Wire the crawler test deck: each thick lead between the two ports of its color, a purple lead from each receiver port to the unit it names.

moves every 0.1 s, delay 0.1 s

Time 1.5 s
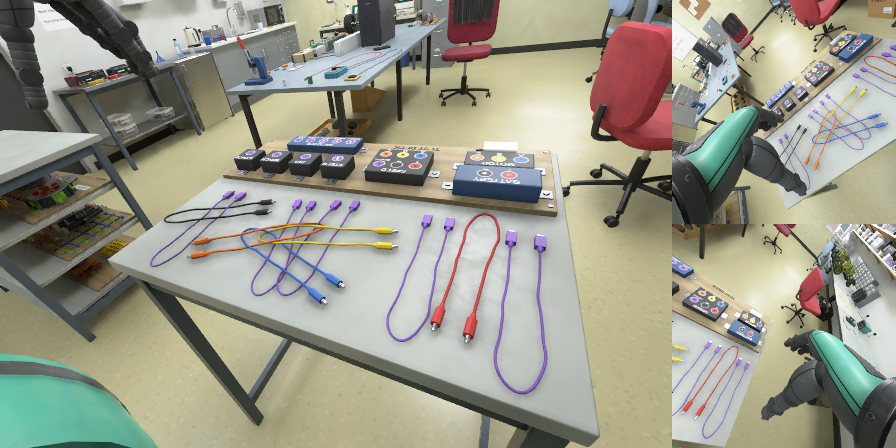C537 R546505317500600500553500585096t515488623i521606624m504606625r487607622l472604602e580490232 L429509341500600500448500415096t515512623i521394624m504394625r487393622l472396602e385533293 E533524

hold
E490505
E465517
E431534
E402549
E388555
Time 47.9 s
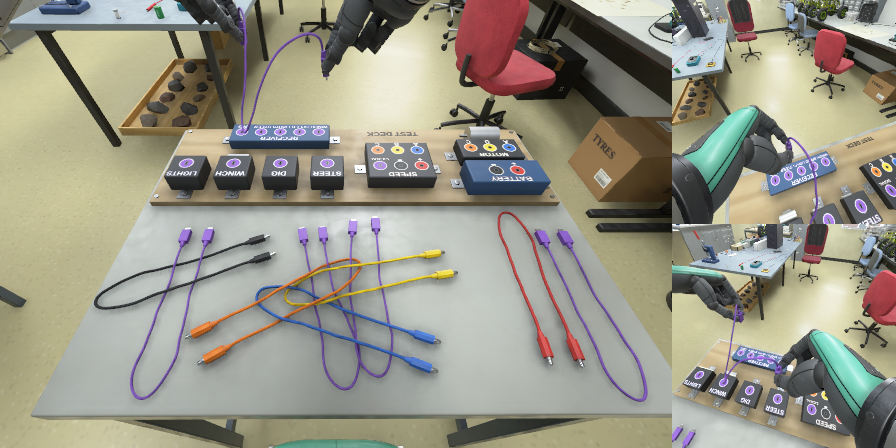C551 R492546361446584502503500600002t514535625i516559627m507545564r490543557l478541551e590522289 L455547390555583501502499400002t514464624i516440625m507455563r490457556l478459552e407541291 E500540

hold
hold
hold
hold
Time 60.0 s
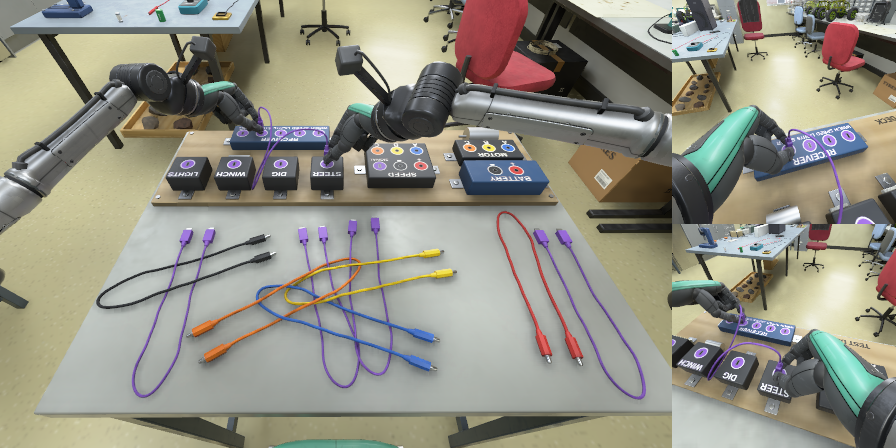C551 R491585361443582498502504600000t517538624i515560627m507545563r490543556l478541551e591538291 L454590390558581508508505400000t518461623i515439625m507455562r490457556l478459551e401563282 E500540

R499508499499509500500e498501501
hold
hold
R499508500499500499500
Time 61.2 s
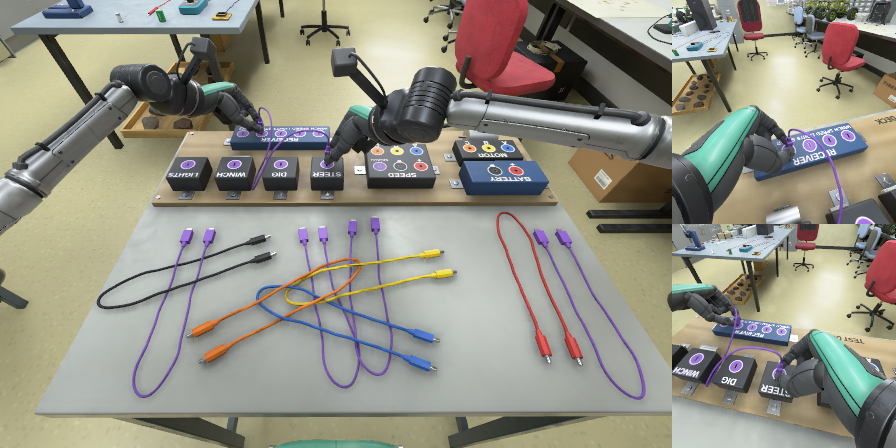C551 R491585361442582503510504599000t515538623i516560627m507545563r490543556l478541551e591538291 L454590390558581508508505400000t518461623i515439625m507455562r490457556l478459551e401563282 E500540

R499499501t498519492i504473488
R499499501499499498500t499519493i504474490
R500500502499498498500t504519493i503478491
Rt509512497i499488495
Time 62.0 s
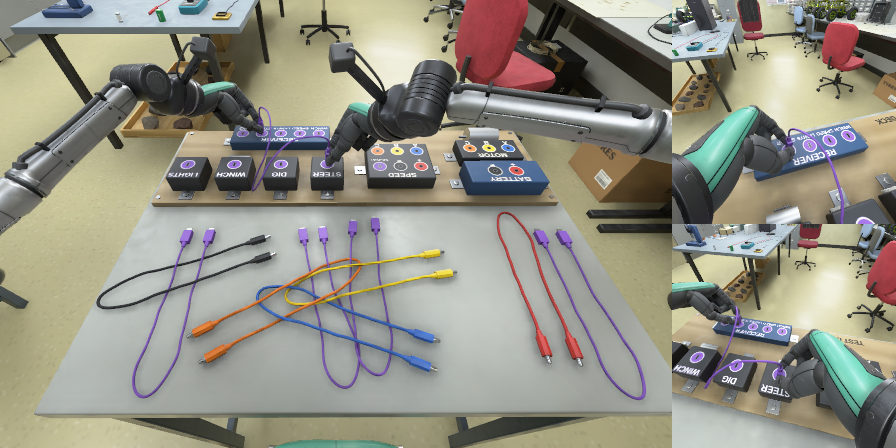C551 R491585361444583501508504600002t512535624i516558626m507545563r490543556l478541551e590537291 L454590390558581508508504400000t518461623i515439625m507455562r490457556l478459551e401563282 E500540

R499508501t503514496i502486496
R499509500t503515495i502484495
R499510500t503516495i503482494
R499509500499504499500t503517494i504479492
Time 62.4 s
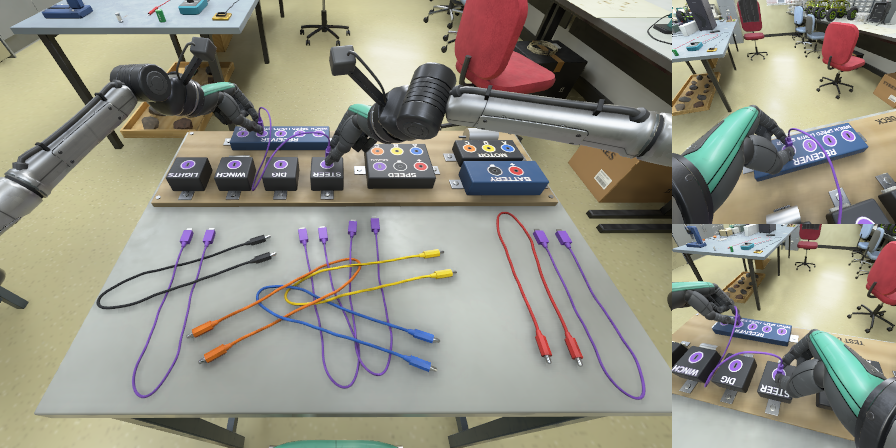C551 R491585361444583501508504600001t514537624i515560627m507545563r490543556l478541551e590538291 L454590390558581508508504400000t518461623i515439625m507455562r490457556l478459551e401563282 E500540

R498509499499509499500i503478492
R498508499499510499500
hold
R498508500499496500500
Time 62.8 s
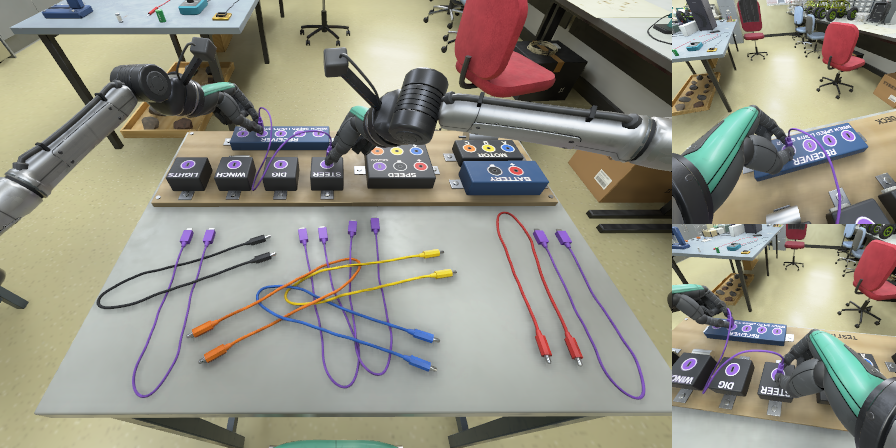C551 R492586361445583507518504598000t514537624i515560627m507545563r490543556l478541551e589539291 L454590390558581508508504400000t518461622i515439625m507455562r490457556l478459551e401563282 E500540

R498509501499488500500
R498509501498483500500e503497499
R498508501498484499500e501496500
R498508500499495499500e499498501
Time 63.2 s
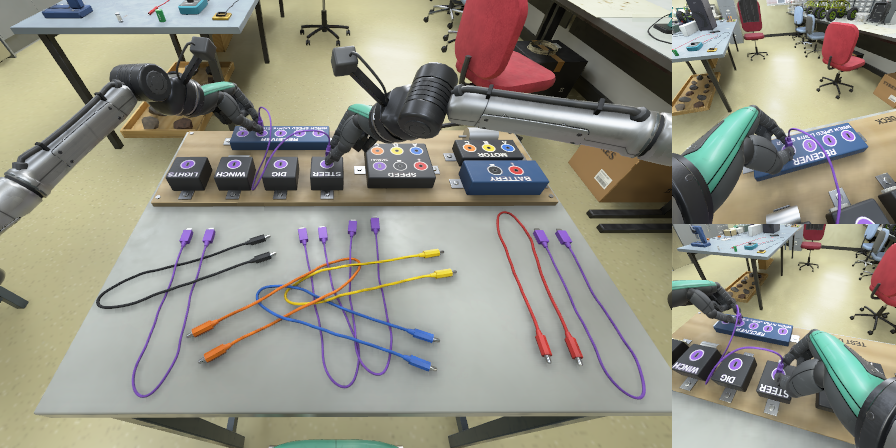C551 R491585361444583498503504600000t515537624i515560627m507545563r490543556l478541551e590538291 L454590390558581508508505400000t518461622i515439625m507455562r490457556l478459551e401562282 E500540

R498508498499507499500
R498508498499509500500t499516494i504478491
hold
R498508499
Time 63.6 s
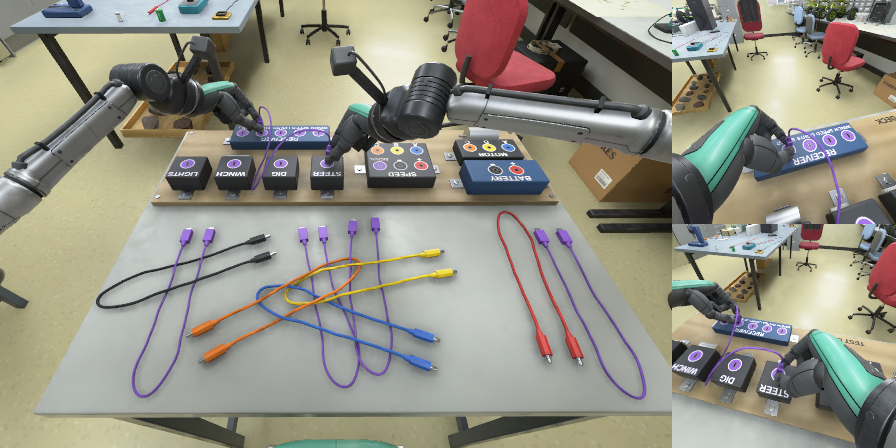C551 R492585361444583501507504600000t515537624i515560627m507545563r490543556l478541551e590537291 L454590390558581508508504400000t518461622i515439625m507455562r490457556l478459551e401563282 E500540

hold
hold
R498509499t501519493i505475490
R497510499t502524490i506470486
R497511499t502525490i506469486
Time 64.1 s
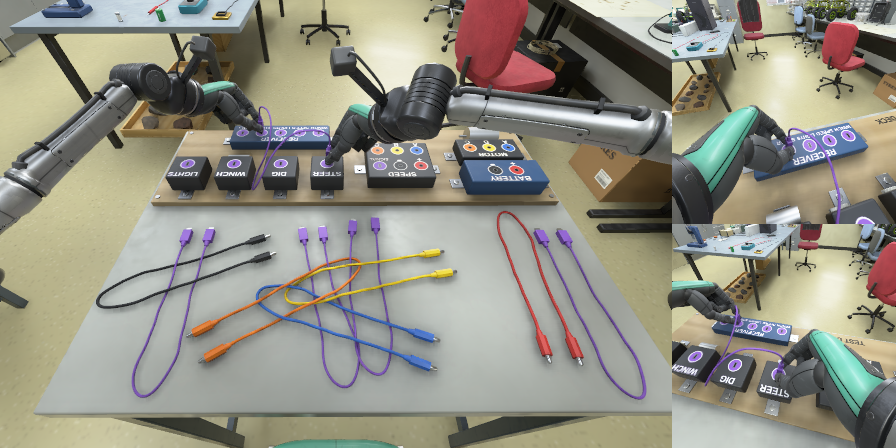C551 R492585361444583501508504600000t514537624i515560627m507545563r490543556l478541551e590537291 L454590390558581508508504400000t518461622i515439625m507455562r490457556l478459551e401563282 E500540

R496512499t501525489
R497513499
R497514499
Rt504524489
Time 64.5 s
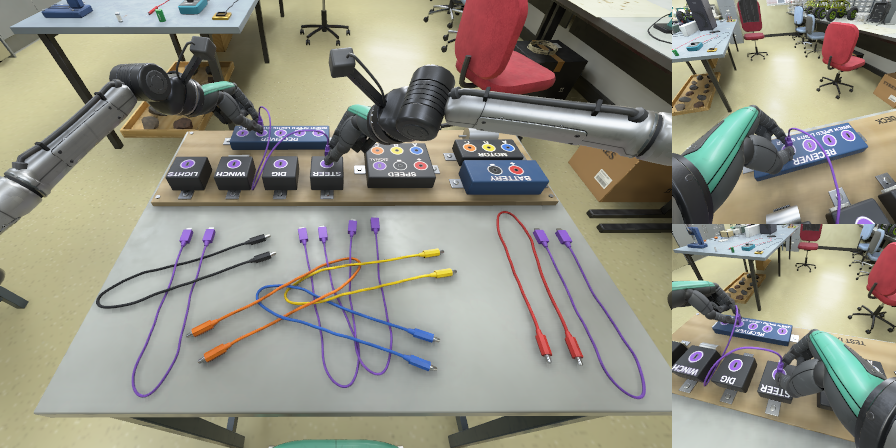C551 R491586361444583502508503600000t514538623i516560627m507545563r490543556l478541551e590538291 L454590390558581508508505400000t518461622i515439625m507455562r490457556l478459551e401563282 E500540

hold
hold
hold
hold
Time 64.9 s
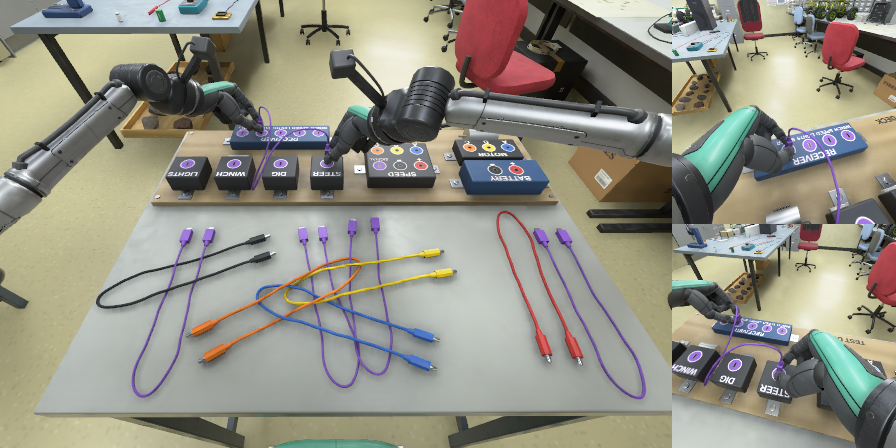C551 R491586361444583502508503600000t517539623i516561627m507545563r490543556l478541551e590538291 L454590390558581508508505400000t518461622i515438625m507455562r490457556l478459551e401563282 E500540

R497512499
R497507499t500520492i505469486
R497500499t500518494i505471488
R497496498499500499500t500516494i504472489
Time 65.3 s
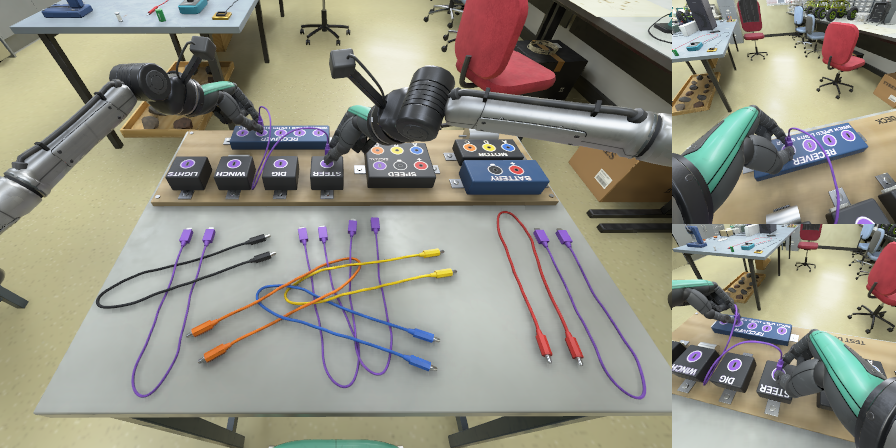C551 R491586361444583501508504600000t517540623i516562627m507545563r490543556l478541551e590538291 L454590390558581508508504400000t518461622i515439625m507455562r490457556l478459551e401563282 E500540

R497497498500500498500i504473489
R499500499501499498500t503518493i503476490
Rt504516495i502481493
R500503501t504510497i496488495
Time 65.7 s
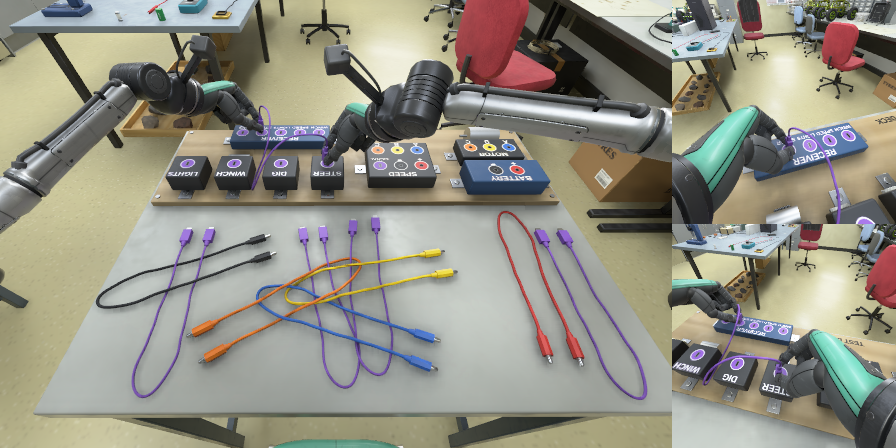C551 R491585360446584501507503600000t512537623i526556626m507545563r490543556l478541551e590537291 L454590390558581508508504400000t519461622i515439625m507455562r490457556l478459551e401562282 E500540

R500505501t509507498i491491496
R499506501i497490497
R499508501t507513496
R499508500t504515495i501487496
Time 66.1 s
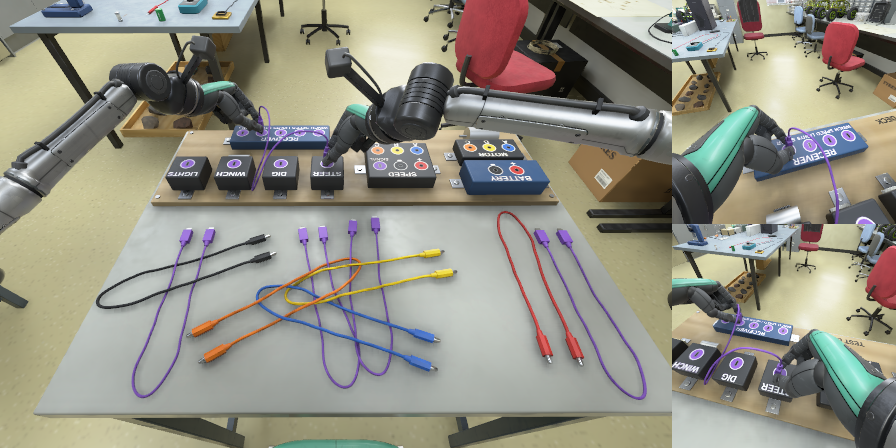C551 R491585360446584502507502600002t517535624i516559627m507545563r490543556l478541551e590537291 L454590390558581508508504400000t519461622i515438625m507455562r490457556l478459551e401563282 E500540

R499509500t502516494i501485495
R499509500499503500500t501517494i502483494
R499508501499508500500t499518493i503481493
R499508500499510500500t499517494i504480493e495501503
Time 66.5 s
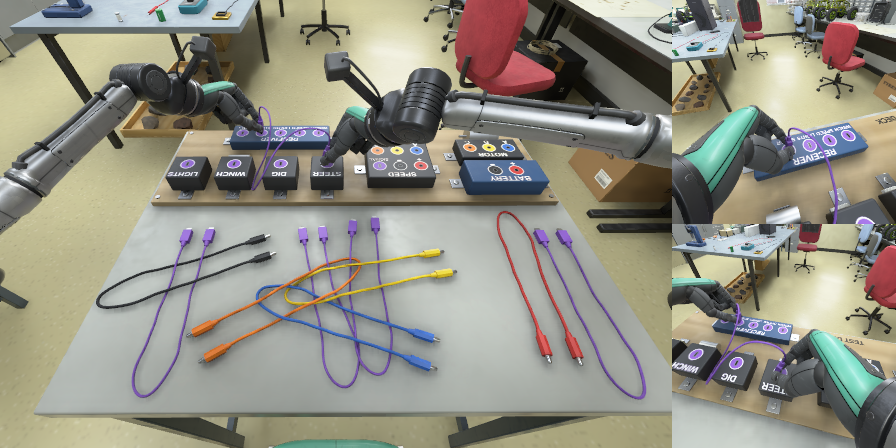C551 R491586360445584503509502600000t520537624i515560627m507545563r490543556l478541551e590538291 L454590390558581508508504400000t519460622i515438625m507455562r490457556l478459551e401563282 E500540

R499508500499508499500t498517494
R500508501499501499500i503480493
R500508502499492499500
R500508503499486500500
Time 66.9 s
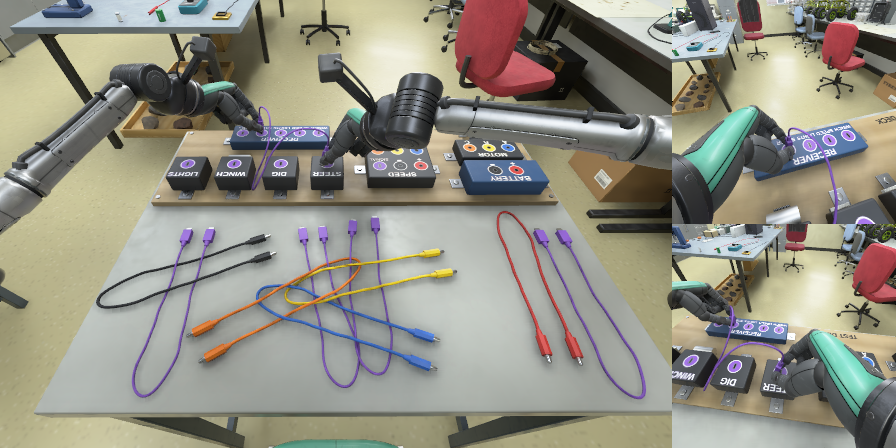C551 R491586360445584507516502599000t520537624i516559627m507545563r490543556l478541551e589538292 L454590390558581508508505400000t519460622i515438626m507455562r490457556l478459551e401563282 E500540

R499508503498483500500
hold
R499508501499502499500
R499507500500509499500
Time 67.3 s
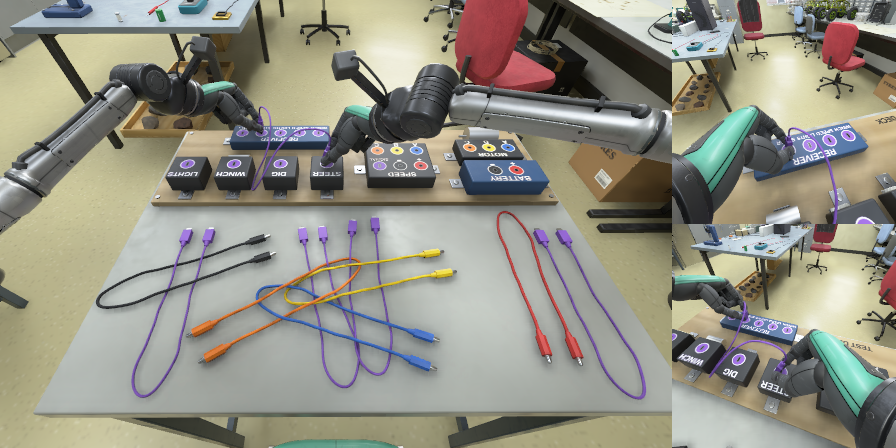C551 R491586360445583497499503600000t520537624i515559627m507545563r490543556l478541551e590537291 L454590390558581508508504400000t519460622i515438625m507455562r490457556l478459551e401563282 E500540

R498507500499507499500t497517494
hold
hold
hold
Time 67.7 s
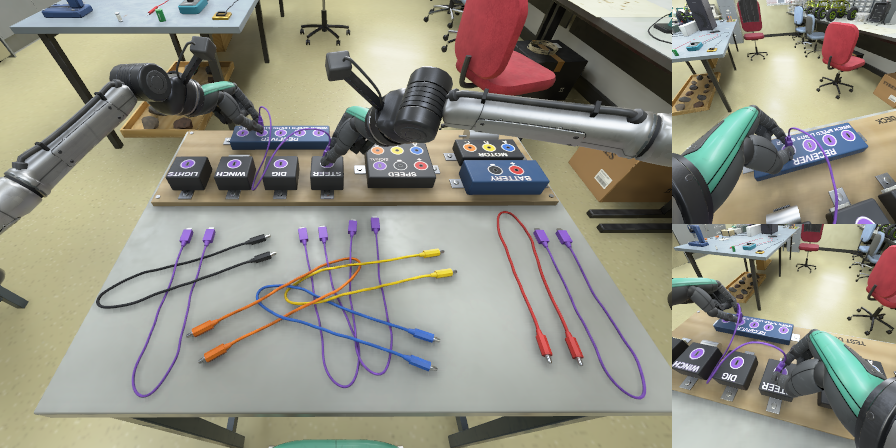C551 R491586360445583502507502600000t519537624i515559627m507545563r490543556l478541551e590538291 L454590390558581508508504400000t519460622i515438625m507455562r490457556l478459551e401563282 E500540

R499509501t498526489i505473489
R499510501t498528487i505471487
R498511501
R498512501t497526488i505471487
